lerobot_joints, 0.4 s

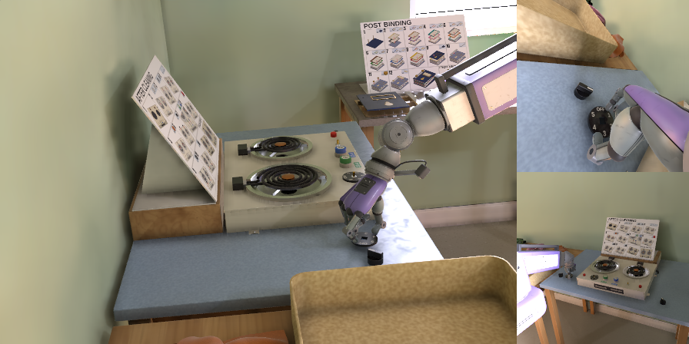R joints -15 68 37 27 -37 -44, 584 214 14, 0 0 -100, 74 67 0, 22, tips 16 18 107, 16 78 106, 7 32 71, -8 28 64, -17 31 57. Torso joints 692. Base. Camera 662 1345 662, 11 -91 -39, -99 -9 -8
{"j1.pos": -15.5, "j2.pos": 67.6, "j3.pos": 37.5, "j4.pos": 26.9, "j5.pos": -36.9, "j6.pos": -43.9, "grip.pos": 24, "thumb_x.pos": 16.4, "thumb_y.pos": 18.0, "thumb_z.pos": 107.2, "index_x.pos": 16.4, "index_y.pos": 78.5, "index_z.pos": 105.8, "middle_x.pos": 7.2, "middle_y.pos": 32.0, "middle_z.pos": 71.2, "ring_x.pos": -7.6, "ring_y.pos": 28.1, "ring_z.pos": 64.5, "little_x.pos": -17.0, "little_y.pos": 30.8, "little_z.pos": 57.0, "t1.pos": 691.9, "forward.pos": 0.0, "left.pos": 0.0, "turn_left.pos": 0.0}

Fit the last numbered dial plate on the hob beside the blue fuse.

{"j1.pos": -9.3, "j2.pos": 73.5, "j3.pos": 10.9, "j4.pos": 21.1, "j5.pos": -40.8, "j6.pos": -34.8, "grip.pos": 8, "thumb_x.pos": 17.0, "thumb_y.pos": 30.1, "thumb_z.pos": 103.9, "index_x.pos": 18.1, "index_y.pos": 66.9, "index_z.pos": 101.8, "middle_x.pos": 7.2, "middle_y.pos": 32.8, "middle_z.pos": 69.5, "ring_x.pos": -8.6, "ring_y.pos": 29.1, "ring_z.pos": 62.7, "little_x.pos": -16.5, "little_y.pos": 30.9, "little_z.pos": 57.6, "t1.pos": 692.0, "forward.pos": 0.0, "left.pos": 0.0, "turn_left.pos": 0.0}
